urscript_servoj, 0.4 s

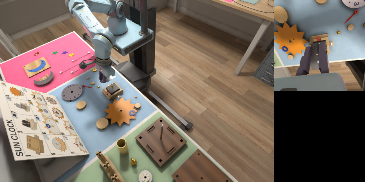R joints -23 58 62 75 136 -89 115, 495 483 936, 33 0 -95, 0 -100 0, 19. Torso joints 462. Base. Camera 693 1044 1525, -36 -50 -79, -76 65 -6
servoj([-0.3997, 1.0041, 1.0737, 1.3134, 2.3789, -1.5490, 2.0125])
rq_move(188)
set_torso([0.462])
set_base([0.000, 0.000, 0.0000])

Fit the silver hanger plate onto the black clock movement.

servoj([-0.4053, 1.0005, 1.0645, 1.3068, 2.3894, -1.5536, 2.0303])
rq_move(209)
